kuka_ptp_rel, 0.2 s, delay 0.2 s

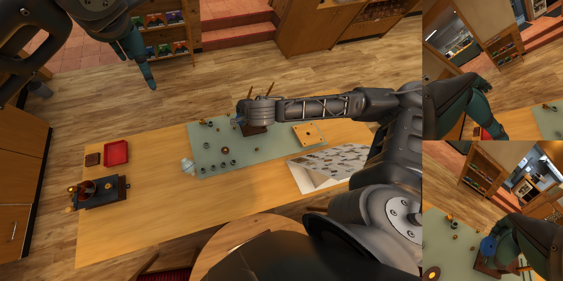R joints 80 79 -95 137 40 -83 88, 429 -321 253, -4 -7 -100, 91 -42 -1, 42, tips 15 17 124, 24 74 125, 7 74 125, -10 42 56. L joints 110 14 -77 89 73 -98 72, 531 -39 564, 0 0 -100, -100 0 0, 96, tips 15 12 123, 21 -106 124, 4 -106 125, -13 -107 122. Torso joints 496. Head -31 67. Camera 210 -30 796, 33 -20 -92, -52 -86 0

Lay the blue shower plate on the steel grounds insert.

R: PTP_REL {A1 2.25, A2 0.86, A3 3.43, A4 -3.42, A5 4.53, A6 -4.81, A7 0.89}
R: GRIP(27.2)
